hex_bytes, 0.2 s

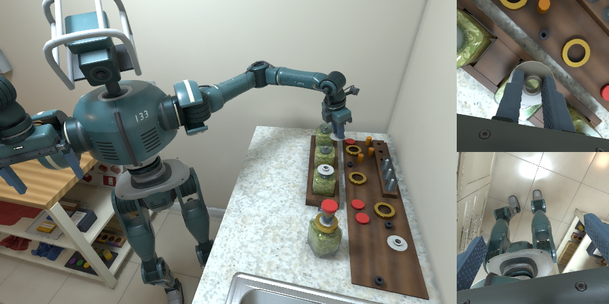R -436 366 426, 0 100 0, -96 0 -29, 110. L 340 585 810, 24 97 6, 23 0 -97, 21. Base. Camera 761, -7 61 79, 99 11 0

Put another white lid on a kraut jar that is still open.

8008008008008008000008A75CD7A984B8046BCE58800800800
